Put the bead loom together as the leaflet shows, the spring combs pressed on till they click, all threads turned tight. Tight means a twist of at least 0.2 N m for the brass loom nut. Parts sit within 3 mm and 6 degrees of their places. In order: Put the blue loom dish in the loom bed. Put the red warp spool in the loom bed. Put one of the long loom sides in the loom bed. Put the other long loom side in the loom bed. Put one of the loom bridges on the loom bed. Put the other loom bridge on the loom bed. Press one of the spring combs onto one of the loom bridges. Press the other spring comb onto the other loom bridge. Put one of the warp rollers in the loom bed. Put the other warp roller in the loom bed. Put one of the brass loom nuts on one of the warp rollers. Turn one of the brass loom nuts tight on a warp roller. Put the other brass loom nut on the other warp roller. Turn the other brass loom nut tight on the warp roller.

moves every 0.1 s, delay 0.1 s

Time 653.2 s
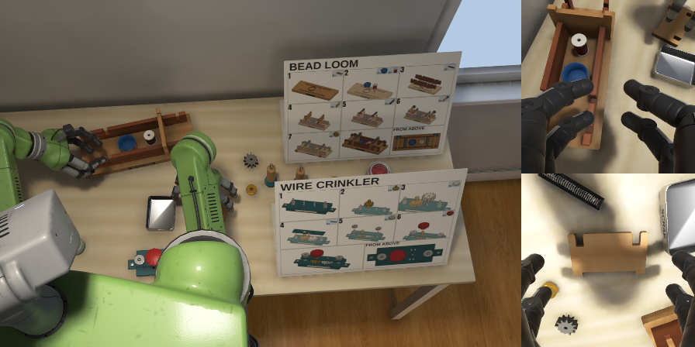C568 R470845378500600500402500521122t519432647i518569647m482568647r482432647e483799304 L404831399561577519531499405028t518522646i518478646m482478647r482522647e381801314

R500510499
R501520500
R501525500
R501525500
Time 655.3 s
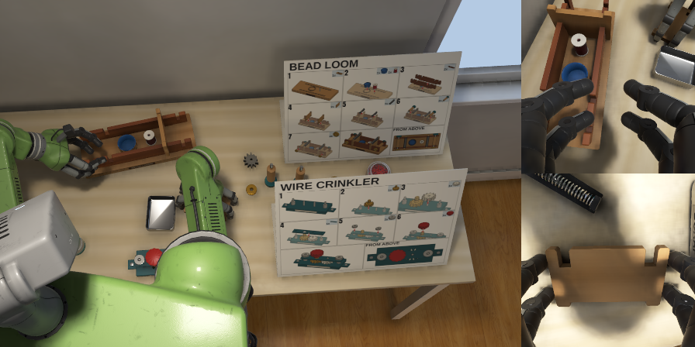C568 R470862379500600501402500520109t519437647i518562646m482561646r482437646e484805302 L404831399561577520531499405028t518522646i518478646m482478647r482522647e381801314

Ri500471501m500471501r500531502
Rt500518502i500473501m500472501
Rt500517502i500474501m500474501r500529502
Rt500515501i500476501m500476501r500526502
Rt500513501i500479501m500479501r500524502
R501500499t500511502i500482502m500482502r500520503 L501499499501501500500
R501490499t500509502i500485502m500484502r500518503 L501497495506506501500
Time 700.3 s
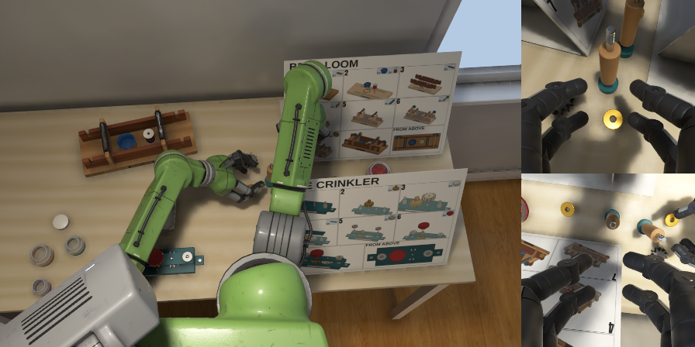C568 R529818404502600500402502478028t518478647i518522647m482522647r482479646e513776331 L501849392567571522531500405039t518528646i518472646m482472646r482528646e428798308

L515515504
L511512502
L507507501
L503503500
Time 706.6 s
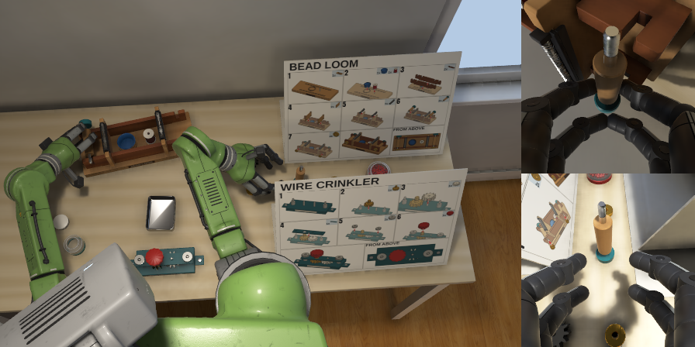C568 R513843391571570503505499400040t518472647i518528647m482528647r482472646e496797317 L391844419524557578421558481016t518516646i518484646m482494642r482506643e400808297

L500505499
L500505499
L501505499
L501505499
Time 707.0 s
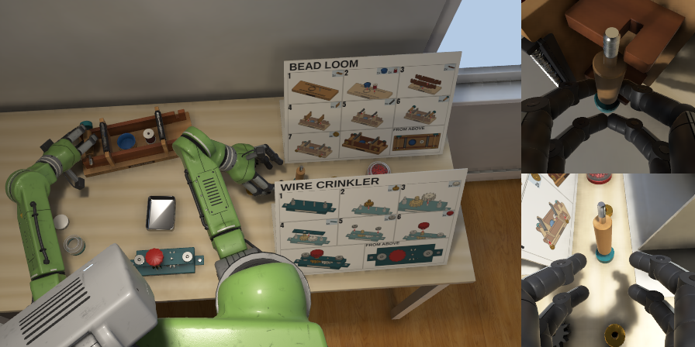C568 R513843391571570503505499400040t518472647i518528647m482528647r482472646e496797317 L391846419524557578421558481016t518516646i518484646m482494642r482506643e400808297

L500505499
L500507499
L501505500
L501505499
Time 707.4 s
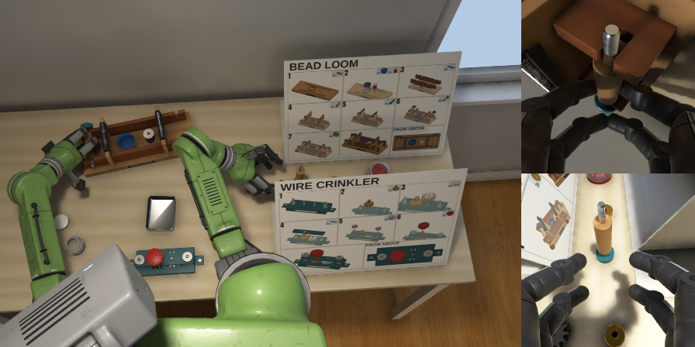C568 R513843391571570503505499400040t518472647i518528647m482528647r482472646e496797317 L391849419524557578421558481016t518516646i518484646m482494642r482506643e400809297

L501505499
L501506499
L501506499
hold
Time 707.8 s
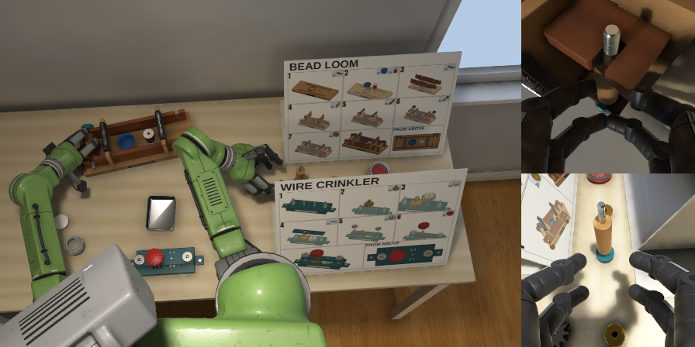C568 R513843391571570503505499400040t518472647i518528647m482528647r482472646e496797317 L391850419523557579421558482016t518516646i518484646m482493643r482505642e400809297

hold
Li500520492m500510496r500494498
hold
hold
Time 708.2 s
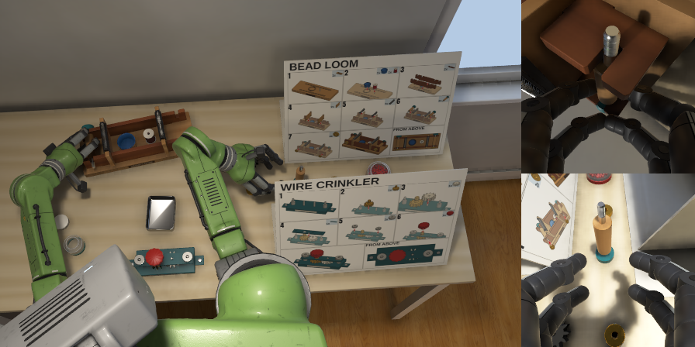C568 R513843391571570503505499400040t518472647i518528647m482528647r482472646e496797317 L391851419523557579421558482016t518516646i518484646m482492643r482503641e400809297

L500499499500500500500
hold
hold
hold
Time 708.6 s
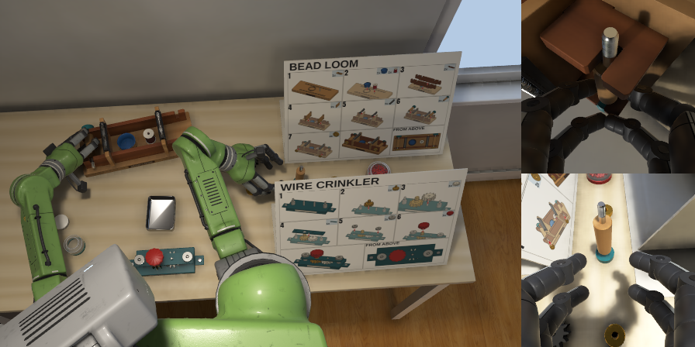C568 R513843391571570503505499400040t518472647i518528647m482528647r482472646e496797317 L391850419523557579421558482016t518516646i518484646m482492644r482503641e400809296

L500499499
hold
hold
Lr500495498
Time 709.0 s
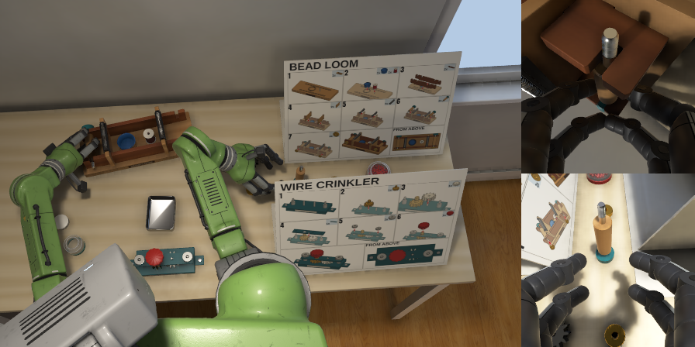C568 R513843391571570503505499400040t518472647i518528647m482528647r482472646e496797317 L391850419523557579421558482016t518516646i518484646m482492644r482504642e400809296

R501500499 Lt500488495i500516494m500507496r500497498
R507505501 Lt500496498i500506498m500502498r500500499
R514510503 Lt500501500i500499500m500498500r500502500
R518514503501499501500 Lt500501500i500499500m500497501r500503501
R519515503 Lt500501500i500498500m500497501r500503501
R518515501 Lt500502500i500498500m500497500r500504501
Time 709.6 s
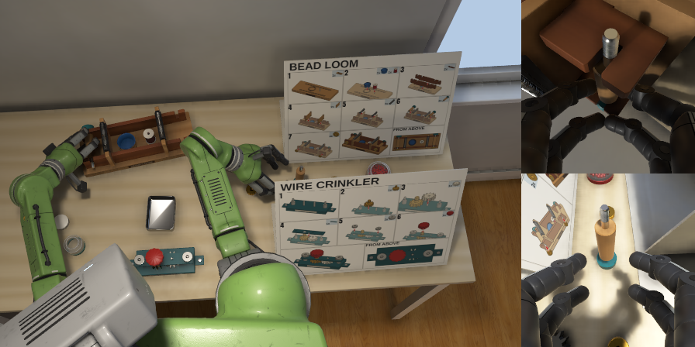C568 R518847393571571504506500400040t518472647i518528647m482528647r482472646e498799317 L390850419523557579421558482020t518518647i518482647m482489644r482504641e400809296

R516515501 Lt500505500i500495500m500494500r500509502
R513512500 Lt500506500i500495500m500490502r500518505
R509508500 Lt500503500m500490502r500522506
Lt500501500m500493502r500523506
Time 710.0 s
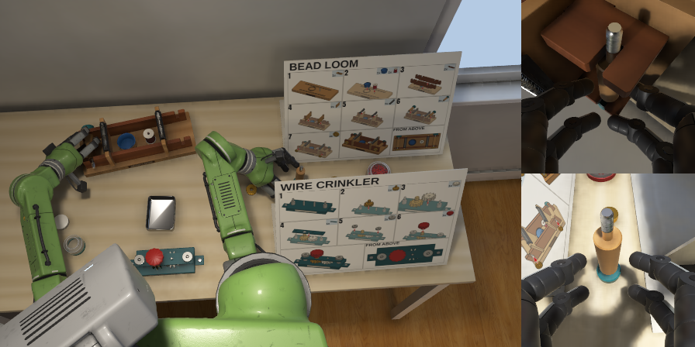C568 R524853393570571504506500400040t518472647i518528647m482528647r482472646e499801316 L391850419523557579421558482031t518524647i518477647m482482645r482510642e400809296

Lr500524506
R499500500 Lr500524506
Rt500502500i500497500m500497500r500502500 Lr500502501
Rt500508500i500492500m500492500r500507500 Lm500499500r500492499
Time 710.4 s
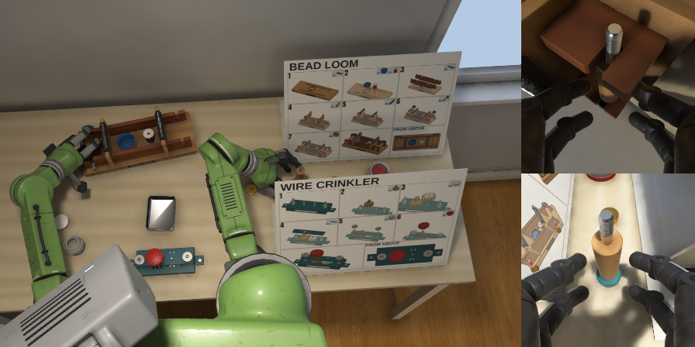C568 R525854394571571504506500400040t518473647i518528647m482528647r482472646e499801316 L390851419523557579421558482032t518524647i518476647m482477646r482534648e400809297

Rt500512500i500488500m500487500r500512500
Rt500510500i500489500m500493500r500511500 Lr500494499
Rt500504499i500493498m500493498r500506499
Rt500508496i500486494m500486494r500512495
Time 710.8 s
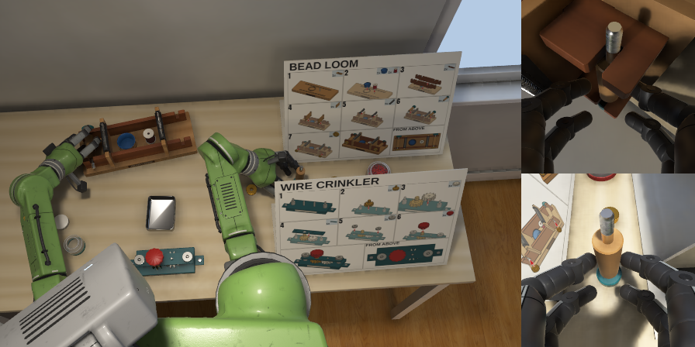C568 R525854393571571504506500400019t518483647i518518647m482518647r482483646e499801316 L391850419523557579421558482032t518524647i518476647m482476646r482525647e400809296

Rt500514493i500479490m500479490r500518491
Rt500516493i500479491m500482492r500517492
Rt500516494i500478491
Rm500490496r500510496
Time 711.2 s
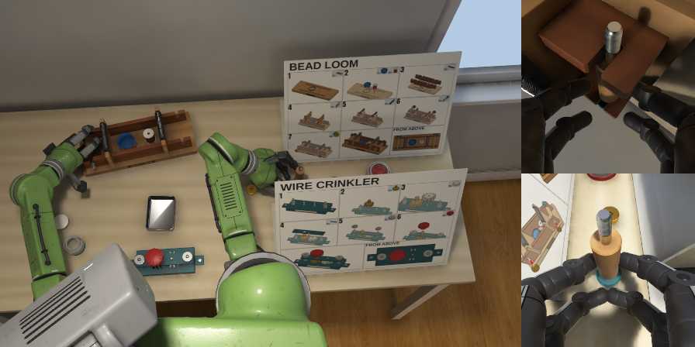C568 R525854393570571504506500400016t518484646i518516646m482504641r482493642e499801316 L391850419523557579421558482032t518524647i518476647m482476646r482524647e400809297

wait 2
R499486499 L495491495
R497472500501502502500 L492482490500501501500t500503500i500497500m500497500r500502500
R489462502503506509500 L495475484500503502500t500504500i500496500m500496500r500504500
R481462504505511517500 L504473480500506502500
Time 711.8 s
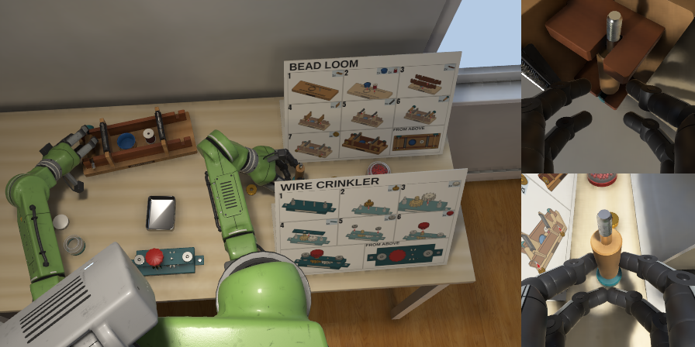C568 R524847394569572504504501400016t518484646i518516646m482504642r482493642e499798316 L389846417523557579420557482035t518526647i518475647m482475646r482525647e400809294

R473466509506517523500 L518473475499510503500
R469472514507522526500 L530476471499513505500
R466479518508525526500 L540482468499516506500
R464484520508527525500 L544488468500519505500
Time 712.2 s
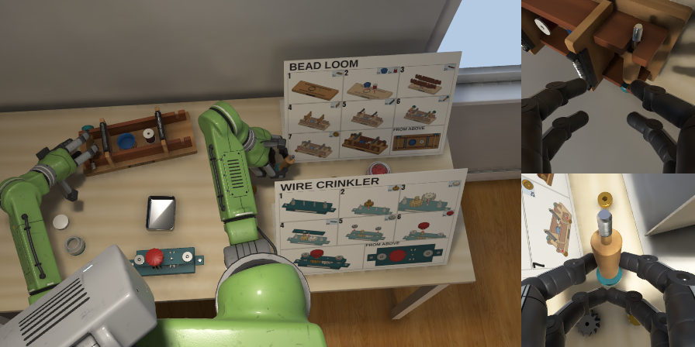C568 R512835398543590498478508403016t518484646i518516646m482504642r482493642e499787325 L397836406531559574415552493040t518528647i518472647m482472646r482528647e403810286

R462488523509529523500 L547493468502521505500
R460490525510531521500 L548498470504523504500
R458493526511531519500 L550501473507523504500
R455495527513531517500 L551503476510521504500
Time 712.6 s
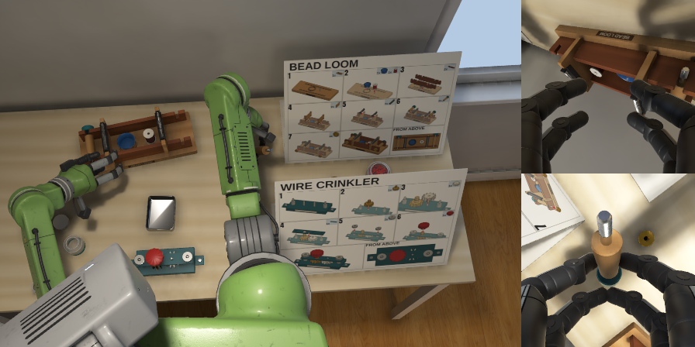C568 R495831408513599500439508421016t518484646i518516646m482504642r482493642e499779333 L416834394546560565413545520040t518528647i518472647m482472646r482528647e407811278

R453497526515531516500 L549503479510520504500
R451498525516530516500 L545501482510518504500
R450500524518528517500 L535500486508515503500
R450501522519526518500 L525500489505511501500
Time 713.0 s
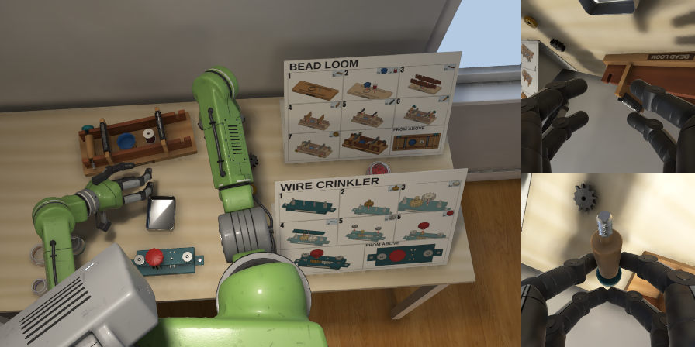C568 R476830419495598518411504455016t518484646i518516646m482504642r482493642e495781333 L436834386559555560419535548040t518528647i518472647m482472646r482528647e409812272

R452501519520523522500 L513500494503506500500
R457502517520520526500
R468505513518515530500 L501499499
R479507510516510533500
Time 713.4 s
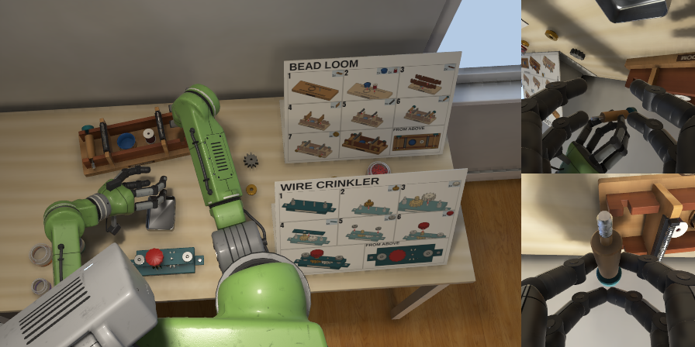C568 R456831428476585547403482483016t518484646i518516646m482504642r482493642e495790325 L440835384563553557423533555040t518528647i518472647m482472646r482528647e409813272

R492513507512505533500
R502518506508502530500
R506522504505500520500
R505521502503500510500
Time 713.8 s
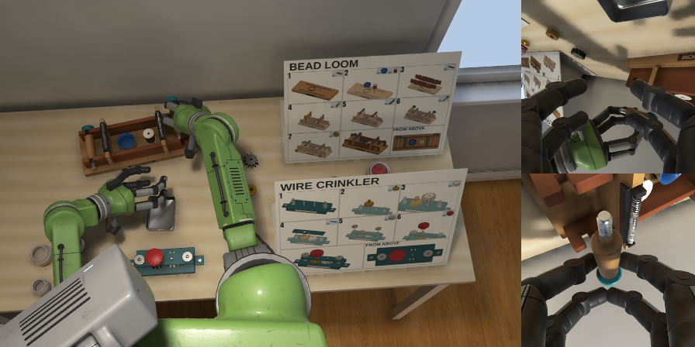C568 R453836432448562559417446484016t518484646i518516646m482504642r482493642e500799319 L441834384563553557423533555040t518528647i518472647m482472646r482528647e409813272

R502513500
R500505499
R500500499501500500500
hold
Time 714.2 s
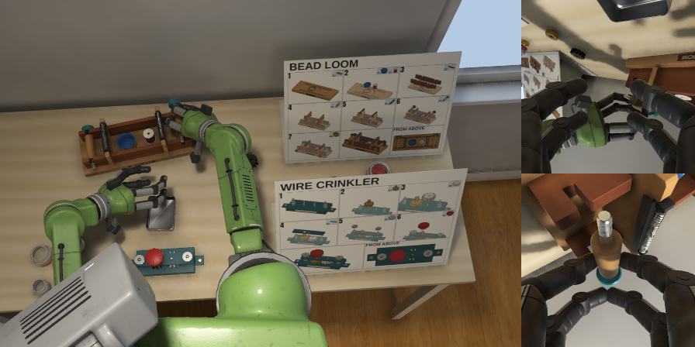C568 R453841432445558560420442483016t518484646i518516646m482504642r482493642e501800318 L440835384563553557423533555040t518528647i518472647m482472646r482528647e409813272

hold
hold
R500501498
R500503497501501500500
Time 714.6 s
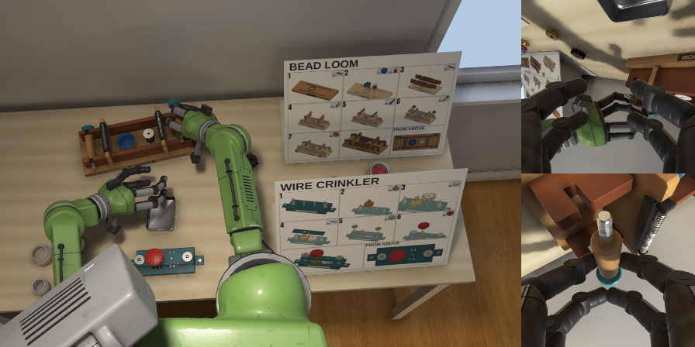C568 R453841432445558561420443483016t518484646i518516646m482504642r482493642e501800318 L440835384563553557423533555040t518528647i518472647m482472646r482528647e409813272

R500505497
R500505497
R500505498501500500500
R500505499
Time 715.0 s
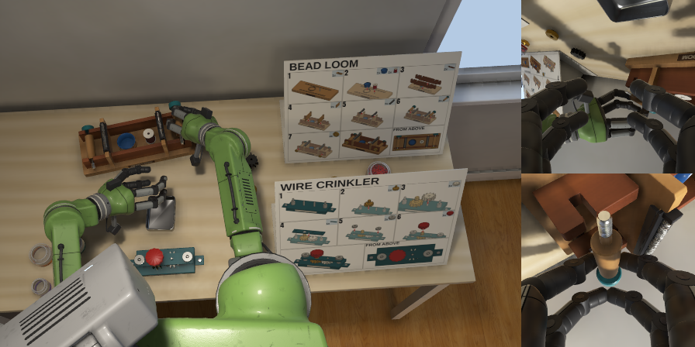C568 R453844432446557562420443483016t518484646i518516646m482504642r482493642e501801317 L440834384563553557423533555040t518528647i518472647m482472646r482528647e409813272

R500504499
R500504499
R500505499
R500505499
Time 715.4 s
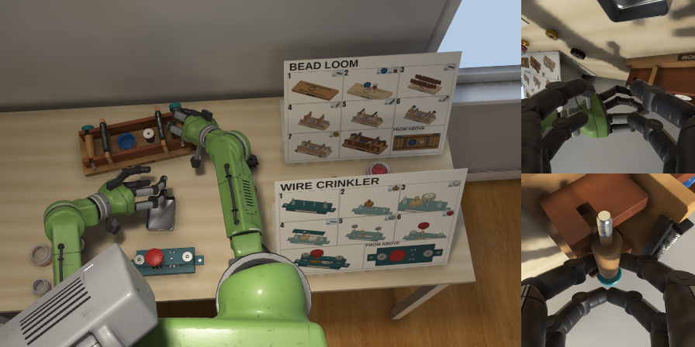C568 R453846432446557562420443482016t518484646i518516646m482504642r482493642e501802317 L440835384563553557423533555040t518528647i518472647m482472646r482528647e409813272

R500504499
R500504499
R500504499
R500504499
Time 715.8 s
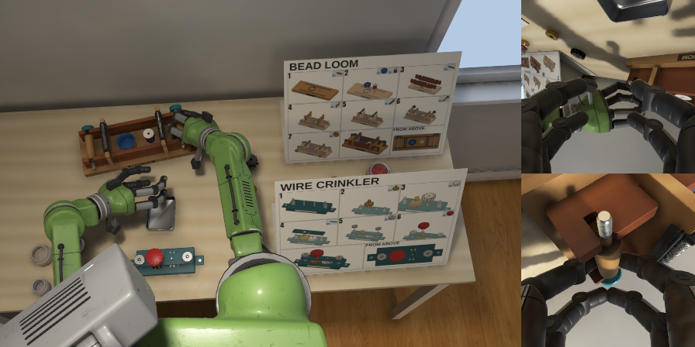C568 R453848432446557562420443482016t518484646i518516646m482504642r482493642e501803318 L440835384563553557423533555040t518528647i518472647m482472646r482528647e409813272

R500504499
R500504499
R500504499
R501504499
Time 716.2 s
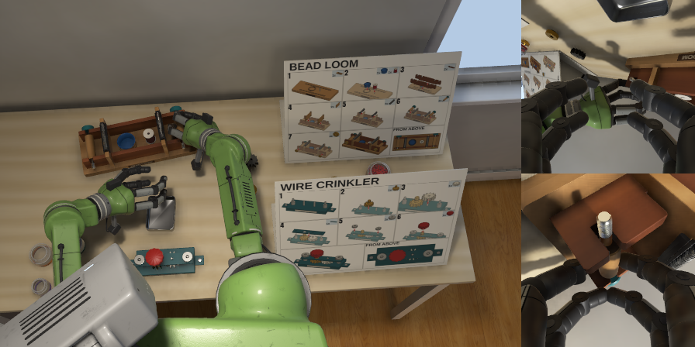C568 R453850432446557562420443482016t518484646i518516646m482504642r482493642e501803318 L440835384563553557423533555040t518528647i518472647m482472646r482528647e409813272

R501503499
hold
hold
Rt500513494i500482493m500492496r500509496
Rt500505498i500493498m500497499r500503499
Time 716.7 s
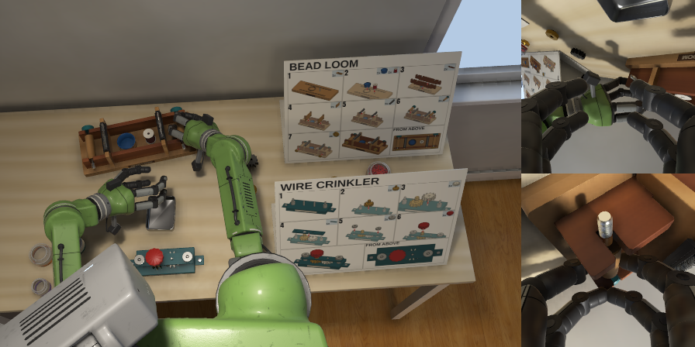C568 R453851432446557562420443482016t518484646i518516646m482504642r482493642e501803318 L440834384563553557423533555040t518528647i518472647m482472646r482528647e409813272

Rt500499500i500501500m500501500r500499500
Rt500499500m500501500r500499500
Rt500498500i500501500m500502500r500498500
Rt500498500i500501500m500502500r500498500
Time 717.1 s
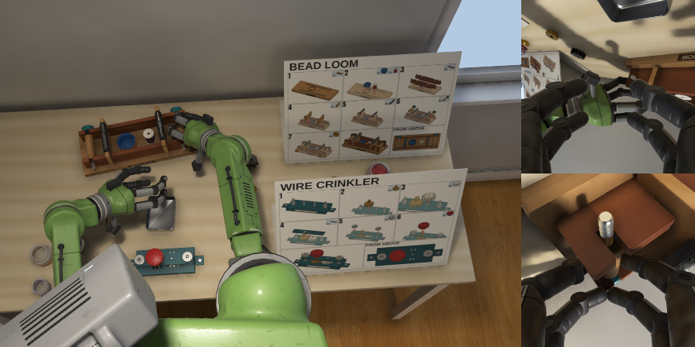C568 R453851432446557562420443482021t518482646i518519647m482506642r482491643e501803318 L440835384563553557423533555040t518528647i518472647m482472646r482528647e409813272

Rt500495500i500504500m500507501r500494501
Rt500495500i500506499m500512502r500490502
Ri500504500m500513503r500489503
Rt500498500m500510503r500491503
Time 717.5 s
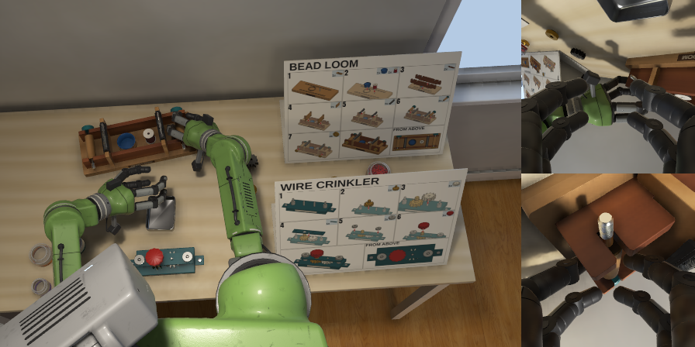C568 R453851432446557562420443482031t518477646i518524646m482517644r482482645e501803318 L440835384563553557423533555040t518528647i518472647m482472646r482528647e409813272

R500498499m500506502
R505489498500501499500m500504501r500497501
R511478497500502498500t500499500i500501500m500503500r500497500
R510467496500508492500m500502500r500498500
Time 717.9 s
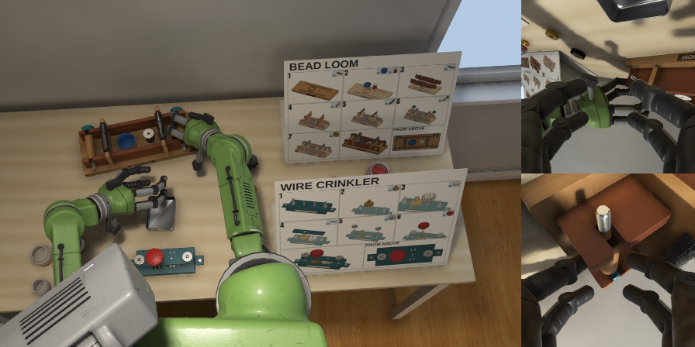C568 R455847431447558563419444484033t518476646i518524647m482523646r482476647e501802316 L440835384563553557423533555040t518528647i518472647m482472646r482528647e409813272

R505459496499515485500
R502450496499520483500
R506445495499521486500
R516446493498516496500
